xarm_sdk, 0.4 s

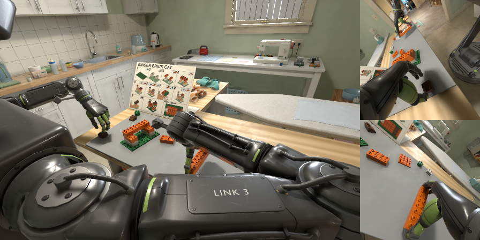R 403 -207 64, -1 0 -100, 100 -3 -1, 96, tips 15 -23 118, 21 115 119, 4 115 120, -12 109 121, -28 106 101. L 387 299 60, 1 -3 -100, -6 100 -3, 46, tips 15 -16 124, 24 -77 125, 6 -77 125, -10 -40 66, -21 -39 59. Base. Camera 0 -407 490, 72 47 -51, 52 -86 -6
right.set_servo_cartesian([403.1, -207.0, 64.0, -179.4, 0.2, 88.5])
right.set_gripper_position(850)
right.move_thumb(15.3, -22.5, 117.5)
right.move_index(21.1, 115.2, 118.5)
right.move_middle(4.2, 114.8, 119.8)
right.move_ring(-12.2, 108.8, 120.8)
right.move_little(-28.3, 106.2, 101.0)
left.set_servo_cartesian([386.8, 298.7, 60.0, -178.5, 0.4, -176.7])
left.set_gripper_position(404)
left.move_thumb(14.9, -16.2, 124.1)
left.move_index(23.8, -76.6, 125.0)
left.move_middle(6.0, -77.0, 125.4)
left.move_ring(-10.1, -40.4, 65.6)
left.move_little(-21.2, -39.4, 59.2)
base.move(0.0, 0.0, 0.0)

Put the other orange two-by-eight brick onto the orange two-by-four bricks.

right.set_servo_cartesian([417.7, -107.9, 77.3, -179.5, -0.1, 85.6])
right.move_thumb(14.2, 0.3, 123.5)
right.move_index(20.6, 94.2, 125.1)
right.move_middle(4.7, 102.7, 122.9)
right.move_ring(-12.2, 108.7, 120.9)
right.move_little(-28.2, 106.1, 101.1)
left.set_servo_cartesian([387.0, 299.3, 59.4, -178.4, 0.4, -176.7])
left.set_gripper_position(403)
left.move_thumb(14.9, -16.3, 124.1)
left.move_index(24.0, -77.2, 125.0)
left.move_middle(5.7, -76.5, 124.6)
left.move_ring(-10.2, -40.4, 64.9)
left.move_little(-20.9, -39.9, 58.4)
base.move(0.0, -0.2, 0.0)
